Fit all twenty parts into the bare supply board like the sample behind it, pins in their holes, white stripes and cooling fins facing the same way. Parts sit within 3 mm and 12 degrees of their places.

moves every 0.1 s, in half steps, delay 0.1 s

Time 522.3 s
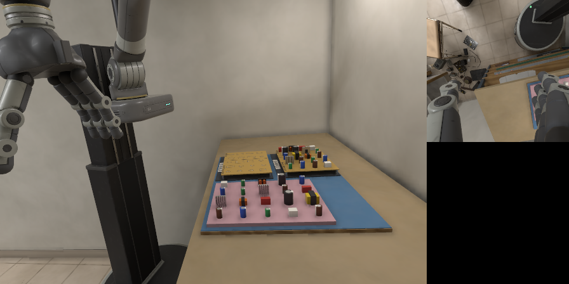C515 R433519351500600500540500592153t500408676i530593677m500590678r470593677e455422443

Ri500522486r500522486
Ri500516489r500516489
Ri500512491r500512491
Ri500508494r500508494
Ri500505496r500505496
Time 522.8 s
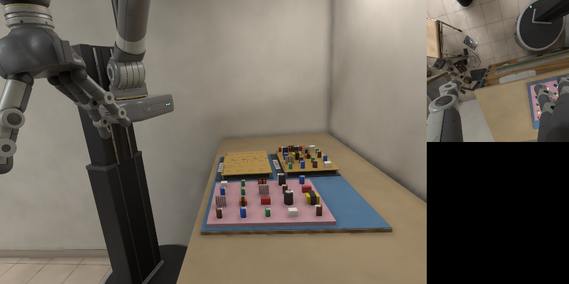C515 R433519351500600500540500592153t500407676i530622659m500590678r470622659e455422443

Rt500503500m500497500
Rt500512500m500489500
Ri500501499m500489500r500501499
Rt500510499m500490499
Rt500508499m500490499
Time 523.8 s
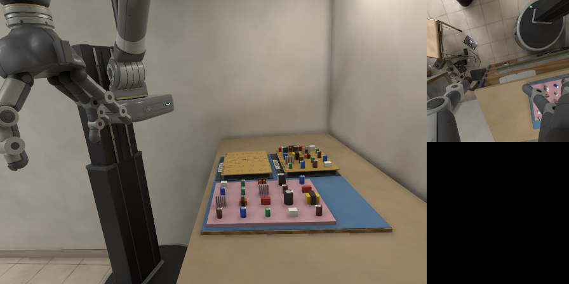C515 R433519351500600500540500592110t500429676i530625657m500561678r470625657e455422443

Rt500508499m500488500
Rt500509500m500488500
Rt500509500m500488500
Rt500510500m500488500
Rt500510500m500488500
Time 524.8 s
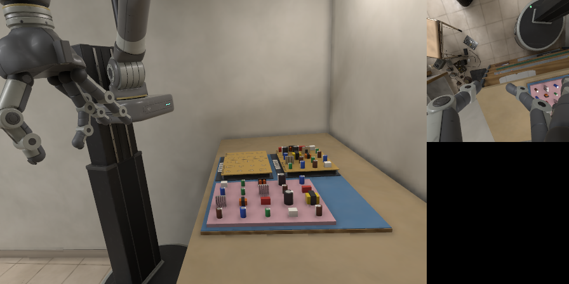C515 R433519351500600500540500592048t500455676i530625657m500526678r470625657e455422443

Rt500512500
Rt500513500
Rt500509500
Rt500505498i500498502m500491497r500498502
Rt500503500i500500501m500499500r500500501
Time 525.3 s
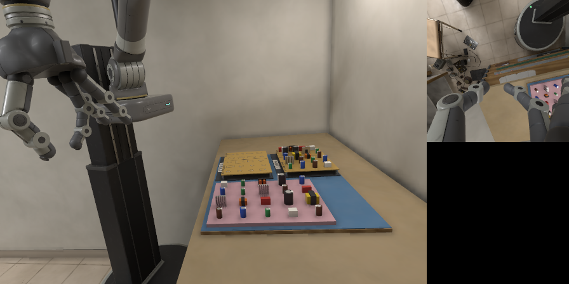C515 R433519351500600500540500592028t500471676i530625657m500522678r470625657e455422443

Rt500505499i500499501m500495499r500499501
Rt500510497i500496504m500489496r500496504
Rt500501500i500500499m500502500r500500499
Rt500500501m500507502
hold
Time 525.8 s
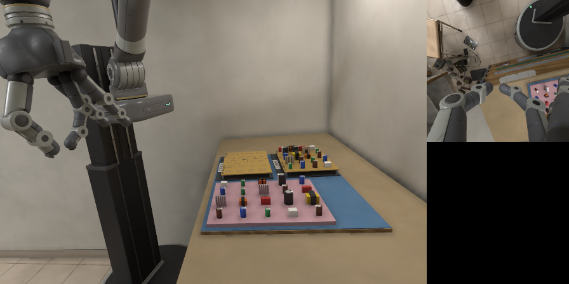C515 R433519351500600500540500592015t500477674i530622660m500515676r470622660e455422443

R502500502
R507500503500496500500i500501500r500501500
R515500507500490500500
R531500517500478500500
R549498526502466500500
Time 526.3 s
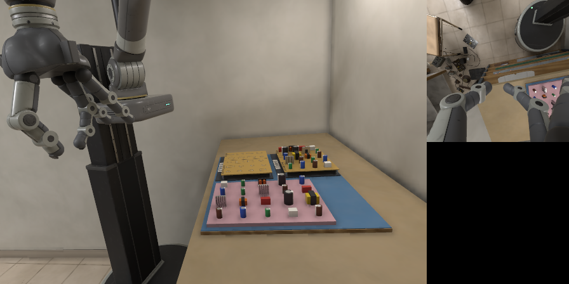C515 R435519352500600500535500594023t500476676i530625656m500522678r470625657e456421443

R565498534502454500500
R575500538502446500500
R582500543502444500500
R582500543502442502500
R582500543504442501500
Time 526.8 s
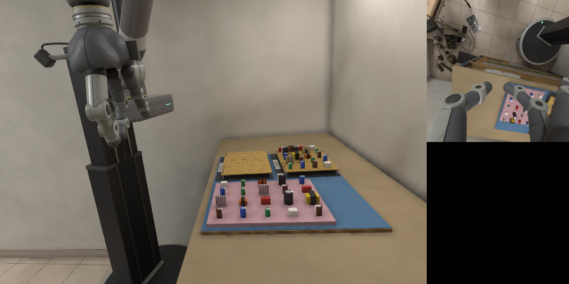C515 R455519362500600501488499599023t500476676i530624657m500522678r470624657e458416452

R582500541504444499500
R582500541502444500500
R582500543502444502500
R582498543502444502500
R582500543502442502500
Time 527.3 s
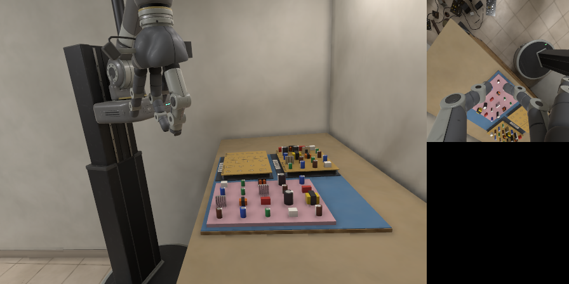C515 R478519373497600503438496578023t500476676i530624657m500522678r470624657e461412460

R582500543502442502500
R582500543502444500500
R580500541502446500500e506498511
R574500538502448502500
R562498532500456502500
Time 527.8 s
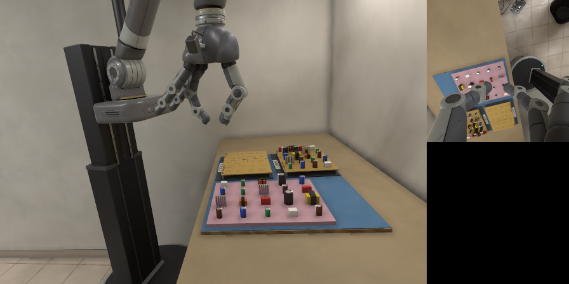C515 R500519385494600502406494534023t500476676i530624657m500522678r470624657e464412465

R551500528500466500500
R531500517500478500500
R513500506500488500500
R504502501
R502504502
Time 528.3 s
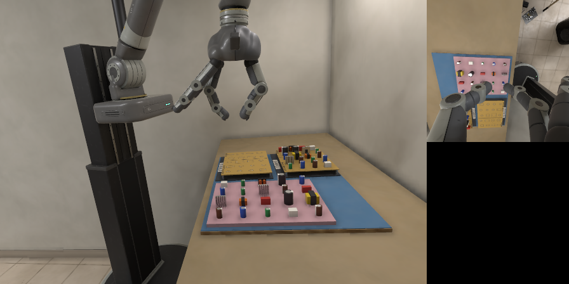C515 R509519390493600501401493511023t500476676i530624657m500522678r470624657e466413467

R500516502
R500530500
R500546498
R500556500
R498562502
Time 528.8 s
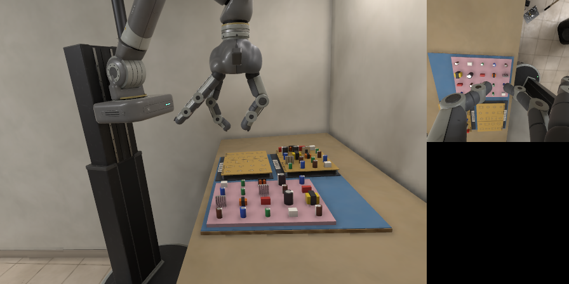C515 R510527390493600501401493511023t500476676i530624657m500522678r470624657e468415466

R498564502
R500564498
R500566498
R500566500
R498564502
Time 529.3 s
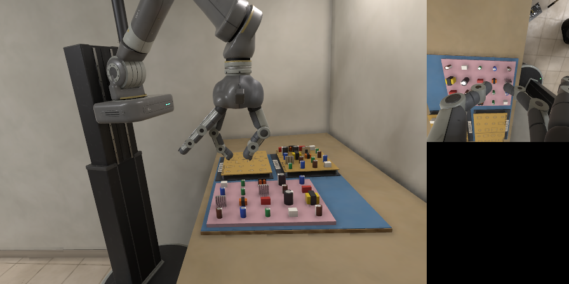C515 R510545390493600501401493511023t500476676i530624657m500522678r470624657e474421462

R500562502
R500564500
R500564500
R500562500
R500556500e508528478
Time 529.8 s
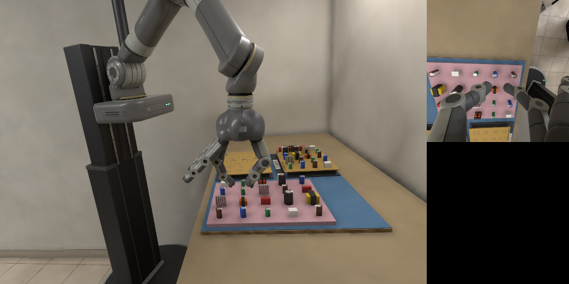C515 R510563390493600501401493511023t500476676i530624657m500522678r470624657e479430457

R500548500
R498530498
R500516502
hold
hold
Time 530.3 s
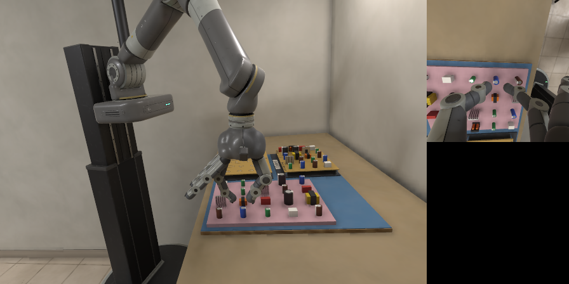C515 R510572390493600501401493511023t500476676i530624657m500522678r470624657e481436453

hold
R500502500
R502504502
R503510504
R503518504
R502530502
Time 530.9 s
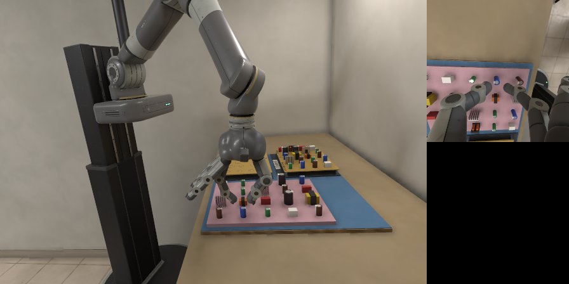C515 R510573390493600501401493511023t500476676i530624657m500522678r470624657e481436453

R500538502t500504500m500496500
R500532500t500505500m500495500
R500518500t500505500m500495500
R500508500t500505500m500495500
R500504500t500502500m500496499
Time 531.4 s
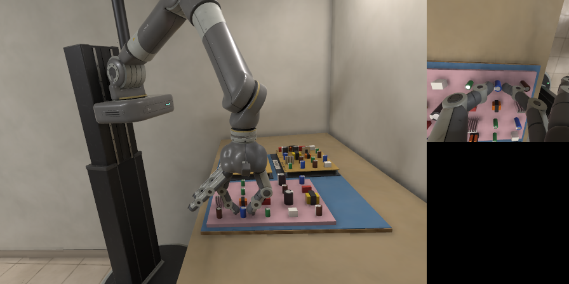C515 R510581391493600501401493511015t500480676i530624657m500518678r470624657e484441451

Rt500503499i500496503m500494498r500496503
R500502500i500493506r500493506
Rt500504499i500493506m500493498r500493506
Ri500492506r500492506
R500500500t500504499
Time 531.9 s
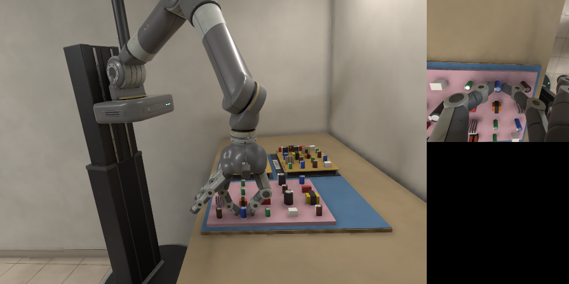C515 R510582391493600501401493511012t500481676i530619662m500516678r470619662e484442451

R500490500
R500478500i500495503r500495503
R499462506i500495503r500495503
R499456518i500494503r500494503
R498470545
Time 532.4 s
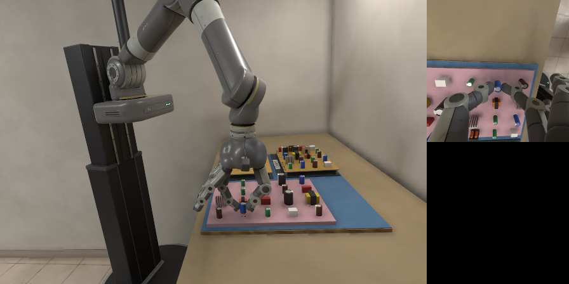C515 R510576392493600501401493511012t500481676i530609669m500516678r470609669e482436454

R498490573
R497498598
R497498614
R494500621
R494500621e496466560
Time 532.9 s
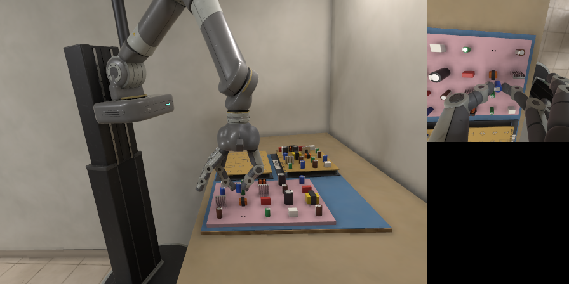C515 R510573412493600500401493511012t500481676i530606670m500516678r470606670e482427466

R496500618e494468558
R496500618
R496500618
R496500618
R494500619
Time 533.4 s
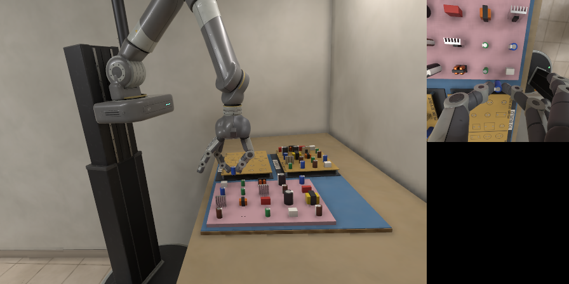C515 R509573445493600500401493511012t500481676i530606670m500516678r470606670e481419483

R496500618
R496500616
R496500608
R497500580
R497502553e494496521
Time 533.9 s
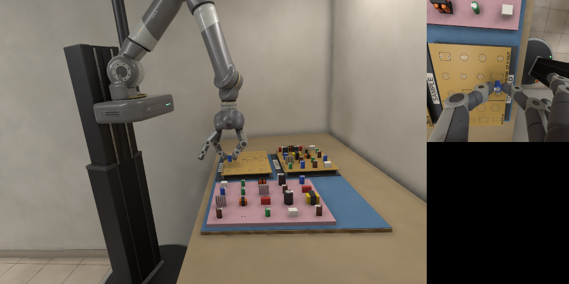C515 R507573480493600500401493511012t500481676i530606670m500516678r470606670e479414505

R498506527
R499510508
R500510500
R502510500
hold
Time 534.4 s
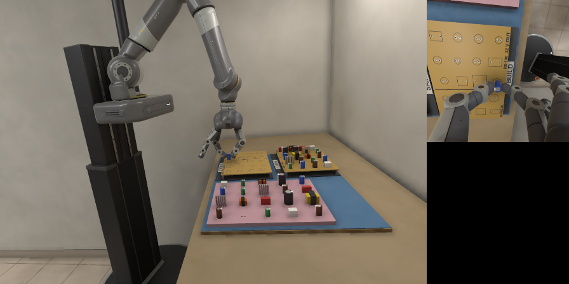C515 R507575485493600500401493511012t500481676i530606670m500516678r470606670e479415506

hold
hold
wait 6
R498502502
R499502504
R501502504
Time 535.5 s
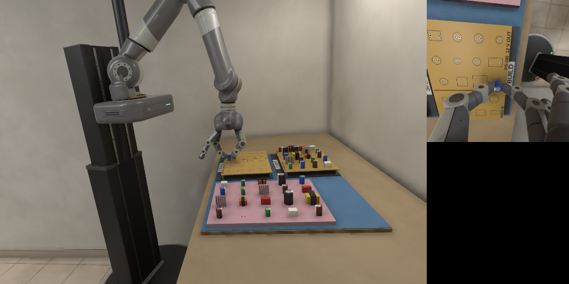C515 R507576485493600501401493511012t500481676i530606670m500516678r470606670e480416505

R500504502
R500506500
R500506498
hold
hold
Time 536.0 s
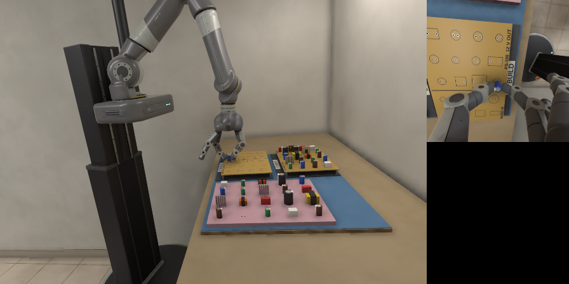C515 R507577485493600501401493511012t500481676i530606670m500516678r470606670e481416505

R500502500
hold
hold
R500504500
R500506500t500503499i500500501m500495498r500500501
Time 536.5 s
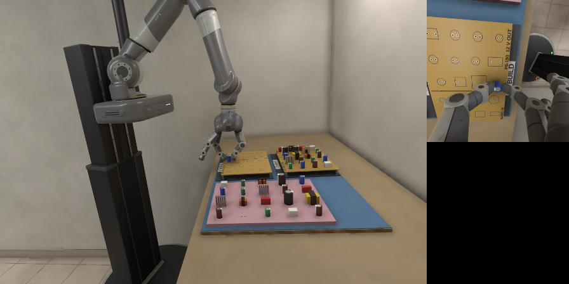C515 R507577485493600501401493511012t500481676i530606670m500516678r470606670e481417505

R500504500t500501500i500500501m500498500r500500501
R500502500t500499500i500499500m500501500r500499500
Rt500498500i500499500m500502500r500499500
Rt500496500m500503500
Rt500496500m500504500
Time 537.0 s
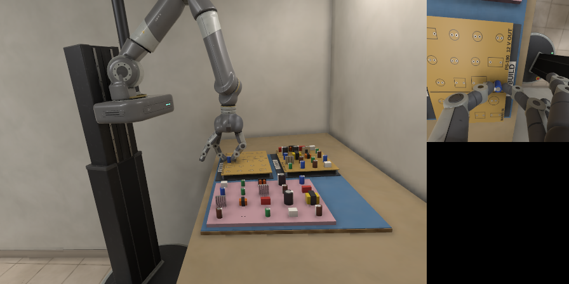C515 R507578485493600501401493511016t500480676i530605671m500518679r470605671e482417505

Ri500505497r500505497
Ri500512492r500512492
Ri500513491r500513491
Ri500511492r500511492
R500498500i500508494r500508494
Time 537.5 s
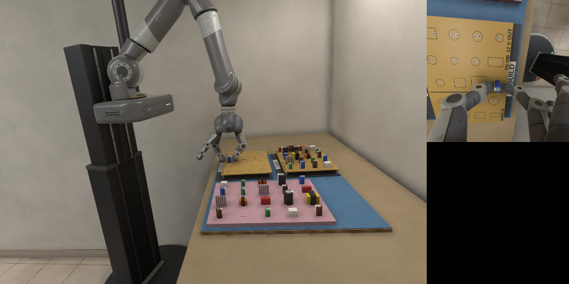C515 R507579485493600501401493511022t500476676i530616663m500522679r470616663e482417505

R500488500i500506496m500500499r500506496
R500478498i500504497r500504497
R499466492
R497460482t500497500m500503500
R492474455500500498500
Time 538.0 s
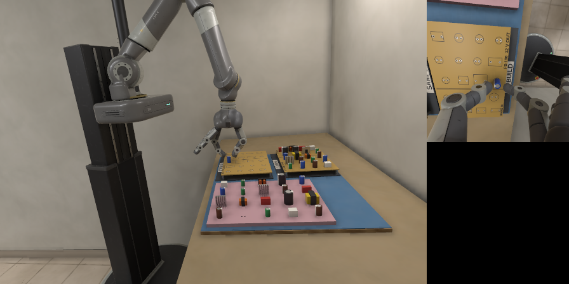C515 R507573484493600501401493511022t500476676i530624657m500522678r470624657e478414506

R487492425
R485500401499500496500
R485500387499500494500m500501500
R482498381499500494500
R480500384499500496500e487504415
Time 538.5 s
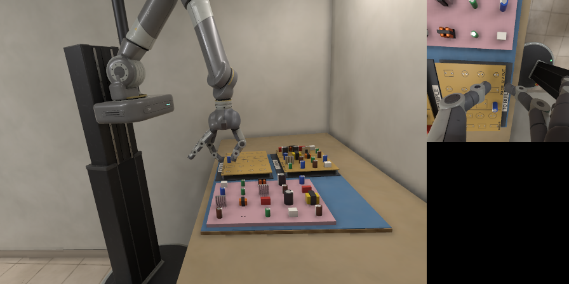C515 R503570460497600500401497511028t500473676i530624657m500524678r470624657e475412493

R484500395499500496500e487506423
R485500413499500496500
R491506445
R495512472
R501512492
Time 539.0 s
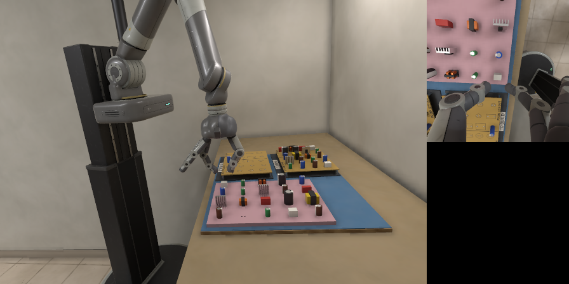C515 R499571437500600501401500511028t500473676i530624657m500525678r470624657e473414474

R500508500
hold
R500502500500502498500
R500500500
R500500500500500500500
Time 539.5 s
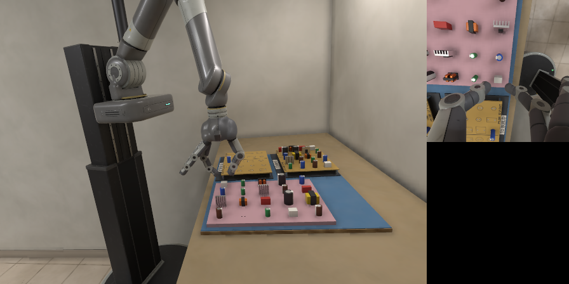C515 R500573437500600500401500511029t500473676i530624657m500525678r470624657e474416473

hold
hold
R498510500
R498522500
R500532500
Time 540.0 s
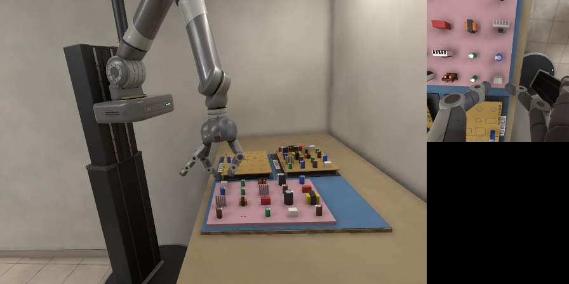C515 R499575437500600500401500511029t500473676i530624657m500525678r470624657e474416472

R502536500t500505500m500496500
R500530500t500506500m500495500
R500518498t500506500m500495500
R500508500t500504500m500495500
R500504500t500503499i500499501m500496499r500499501
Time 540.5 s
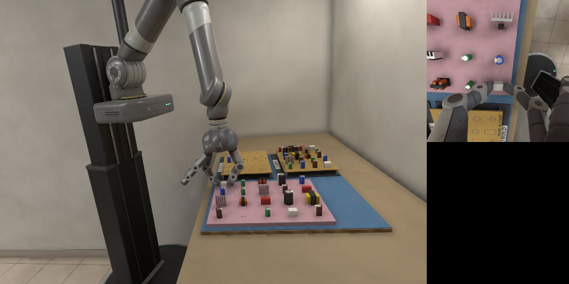C515 R500582437500600500401500511019t500478676i530624657m500521678r470624657e478421468

Rt500504498i500495505m500494498r500495505
Ri500493506r500493506
Rt500505499i500493506m500493498r500493506
Rt500505499i500495504r500495504
R500498500
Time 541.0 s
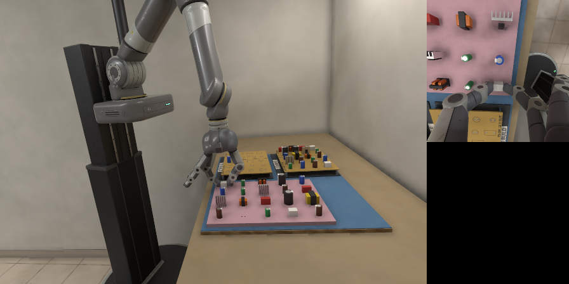C515 R500582437500600500401500511017t500479676i530616665m500520678r470616665e478422468

R500490500
R500478502
R503464506
R509458515
R523470539i500499501r500499501
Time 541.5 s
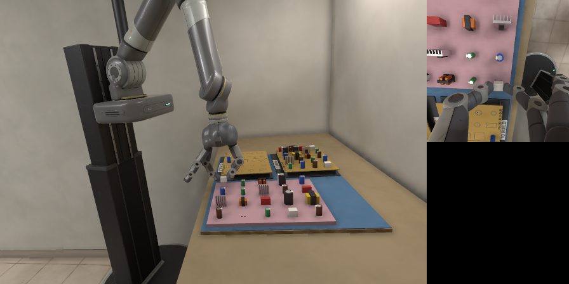C515 R500576438500600500401500511017t500480676i530615666m500520678r470615666e476418471

R537488563
R551498583
R557502598
R560502601e520506572
R560500601e518508570
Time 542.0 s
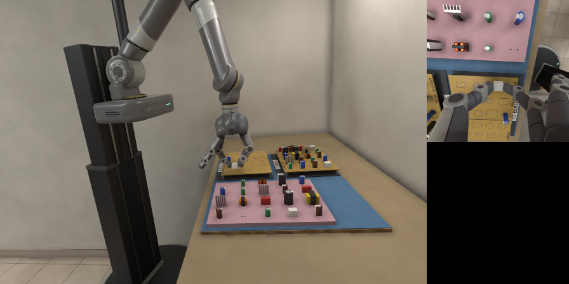C515 R512574458500600500401500511017t500480676i530613667m500520678r470613667e479416487

R560500601e516508572
R562500603
R560500603
R562498601
R559500597
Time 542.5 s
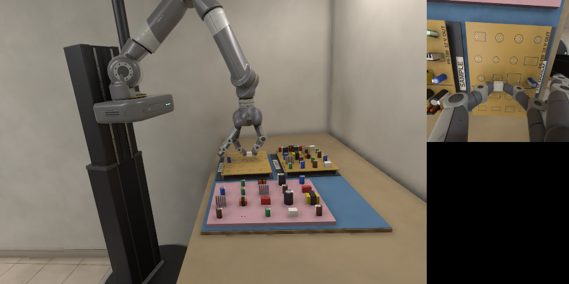C515 R529574487500600500401500511017t500480676i530613667m500520678r470613667e484419508

R554500590
R540500568
R526502544
R512506520
R505510507
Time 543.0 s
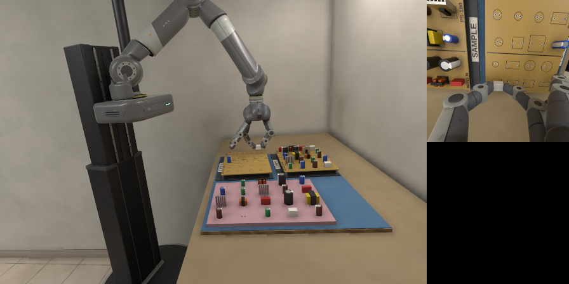C515 R541574506500600500401500511017t500480676i530613667m500520678r470613667e486425523

R502510500e506504489
R500508498
hold
R498502500
hold
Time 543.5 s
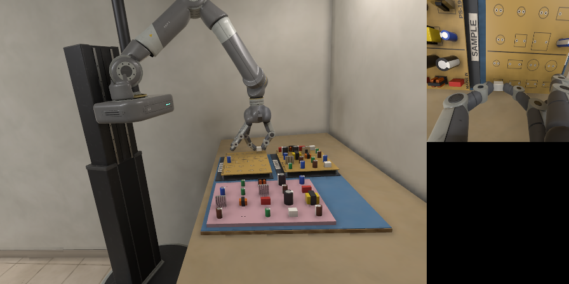C515 R541576506500600500401500511017t500480676i530613667m500520678r470613667e487426522

hold
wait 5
R500502500
R502504500
R502506500
R500508500
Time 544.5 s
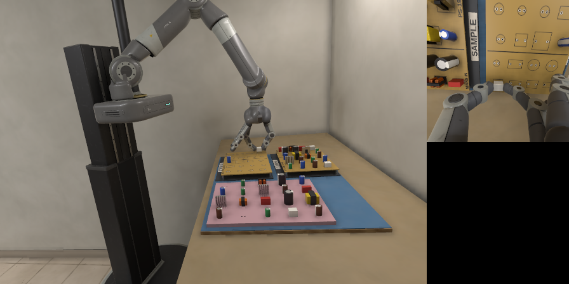C515 R541577506500600500401500511017t500480676i530613667m500520678r470613667e487426522

hold
hold
hold
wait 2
R500504500
R500506500t500503499m500494498
